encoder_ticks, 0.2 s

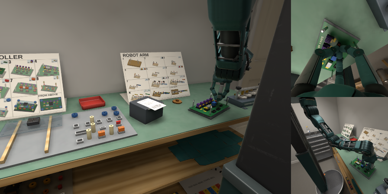R joints 64 38 63 39 -89 107, 372 -433 57, 0 0 -100, -98 -21 0, 1, tips 0 -9 153, 8 5 153, -8 4 153. Torso joints 740. Base. Camera -167 290 365, 83 -43 -36, -45 -89 3
2771,2477,2761,2489,1035,3271,1,0,-9,153,8,5,153,-8,4,153,740,0,0,2048

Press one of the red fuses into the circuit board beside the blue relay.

2772,2477,2750,2489,1043,3264,0,0,-5,152,4,2,151,-3,2,151,739,0,0,2048
